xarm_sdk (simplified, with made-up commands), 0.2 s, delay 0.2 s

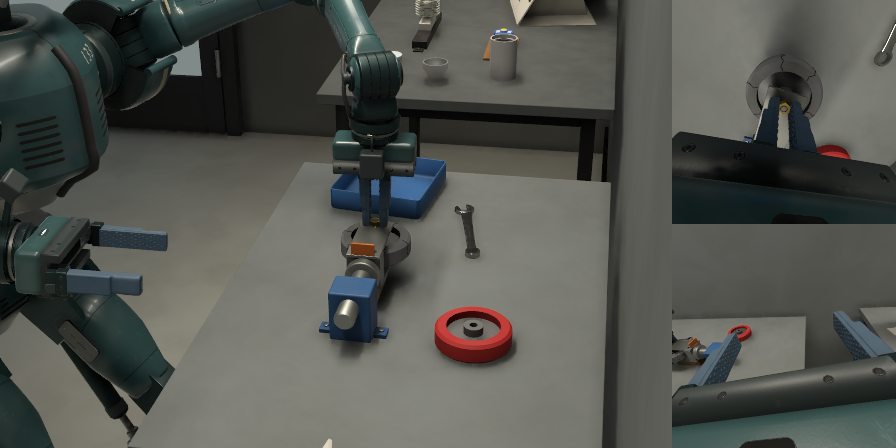R 438 -263 239, 92 38 -8, 39 -91 12, 110. L 498 181 96, -1 -1 -100, 95 32 -1, 13. Base. Camera 1096 -1073 804, -41 79 -46, 89 45 -3
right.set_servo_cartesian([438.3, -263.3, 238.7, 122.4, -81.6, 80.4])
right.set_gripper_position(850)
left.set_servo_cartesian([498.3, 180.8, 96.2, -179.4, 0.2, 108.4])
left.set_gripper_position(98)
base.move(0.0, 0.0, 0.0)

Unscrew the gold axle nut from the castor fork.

right.set_servo_cartesian([437.7, -263.4, 238.9, 122.0, -81.6, 80.8])
left.set_servo_cartesian([498.7, 180.9, 100.9, -179.3, 0.0, 100.6])
left.set_gripper_position(214)
base.move(-0.2, -0.1, 0.0)
